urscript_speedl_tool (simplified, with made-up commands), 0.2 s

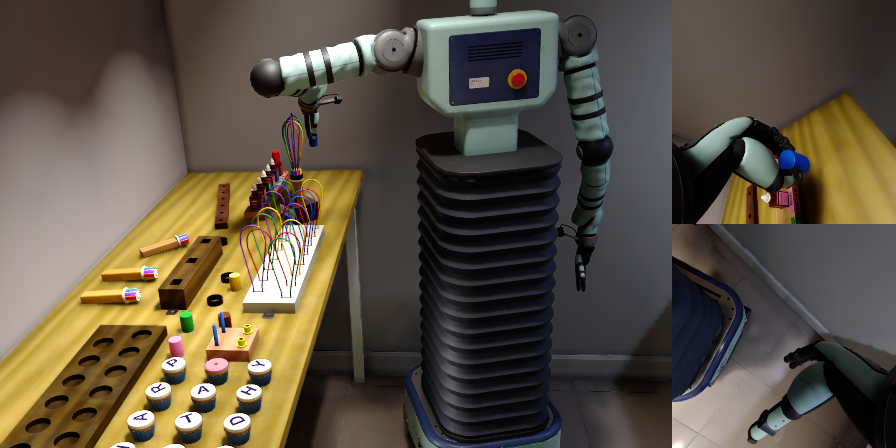R 675 1033 1986, -14 70 -70, 18 71 68, 81, tips 13 -10 103, 18 89 104, 3 90 105. L -107 582 2169, 0 100 1, 25 1 -97, 19, tips 13 -23 104, 20 -55 105, 5 -54 105. Base. Camera 1588, -2 37 93, 100 6 0

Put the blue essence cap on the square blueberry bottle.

right: speedl(in_tool([0.002, 0.001, -0.002, 0.00, 0.00, 0.00]), a=5)
right: rq_move(0)
right: set_thumb([0.000, 0.000, 0.000])
right: set_index([0.000, 0.000, 0.000])
right: set_middle([0.000, 0.000, 0.000])
left: speedl(in_tool([-0.001, -0.005, 0.002, 0.00, 0.00, 0.00]), a=5)
left: rq_move(242)
left: set_thumb([0.000, 0.000, 0.000])
left: set_index([0.000, 0.000, 0.000])
left: set_middle([0.000, 0.000, 0.000])
set_base([0.134, 0.236, -0.32])
